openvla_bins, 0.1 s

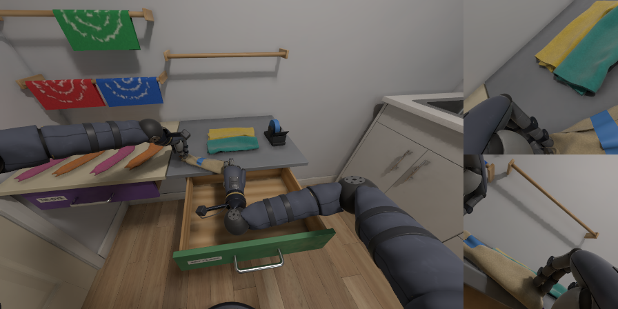R -13 73 618, -7 -3 100, 1 -100 -3, 40, tips 15 19 124, 24 74 125, 6 74 126, -10 40 66, -21 39 59. L -205 0 676, 8 73 67, -13 68 -72, 0, tips 15 -39 125, 22 -51 126, 4 -51 125, -13 -60 121, -28 -49 109. Base. Head 0 39. Camera 1255, 0 -78 -63

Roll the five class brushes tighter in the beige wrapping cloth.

128 128 128 128 128 128 79 128 128 128 128 128 128 128 128 128 128 128 128 128 128 128 128 128 128 128 128 128 0 128 128 128 128 128 128 128 128 128 128 128 128 128 128 128 128 128 128 128 128
